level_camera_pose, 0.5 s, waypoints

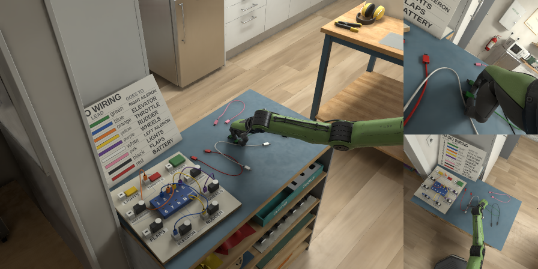R 105 1063 1167, -5 100 7, -54 -9 84, 3, tips 17 33 106, 18 58 108, 6 43 74, -10 40 66. Base. Camera 1941, -3 66 75, 100 4 0
R526766542495600507446491584003t500500500i500500500m500500500r500500500 B500500500

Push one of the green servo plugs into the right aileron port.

R526762542496600508447491584000t501504499i501496499m500500495r500500495
